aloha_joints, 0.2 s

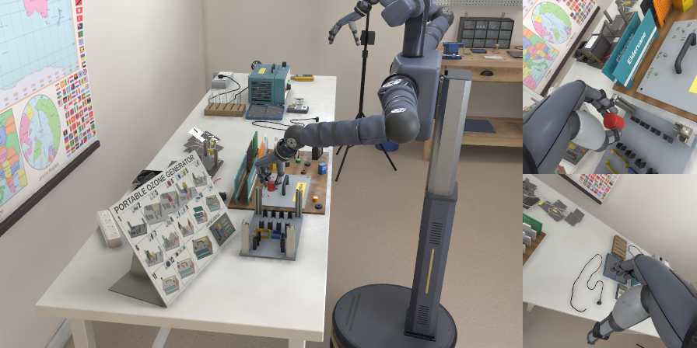R joints 40 123 -12 118 117 -69 19, 361 -411 441, 0 0 -100, 100 0 0, 96, tips 15 -12 123, 21 106 124, 4 106 125, -13 107 122, -28 104 102. L joints 66 101 -80 112 101 -39 -19, 419 456 147, 1 0 -100, -92 40 -1, 20, tips 15 -30 124, 24 -65 125, 6 -65 125, -10 -43 56, -22 -42 51. Torso joints 819. Base. Camera -45 1949 909, 29 -86 -42, -95 -32 0
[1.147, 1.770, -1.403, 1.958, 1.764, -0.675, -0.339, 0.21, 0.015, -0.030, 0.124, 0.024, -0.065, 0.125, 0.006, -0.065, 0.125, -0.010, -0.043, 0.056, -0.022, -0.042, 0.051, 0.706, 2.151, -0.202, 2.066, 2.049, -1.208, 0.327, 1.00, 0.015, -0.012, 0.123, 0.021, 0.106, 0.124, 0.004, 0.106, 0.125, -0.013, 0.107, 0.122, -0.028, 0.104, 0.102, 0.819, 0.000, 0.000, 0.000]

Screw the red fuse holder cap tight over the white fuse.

[1.168, 1.882, -1.495, 1.981, 1.717, -0.591, -0.245, 0.05, 0.015, -0.040, 0.121, 0.023, -0.060, 0.124, 0.006, -0.059, 0.123, -0.011, -0.042, 0.056, -0.022, -0.042, 0.051, 0.711, 2.150, -0.208, 2.070, 2.047, -1.206, 0.328, 1.00, 0.015, -0.012, 0.123, 0.021, 0.106, 0.124, 0.004, 0.106, 0.125, -0.013, 0.107, 0.122, -0.028, 0.104, 0.102, 0.820, 0.000, 0.000, 0.000]
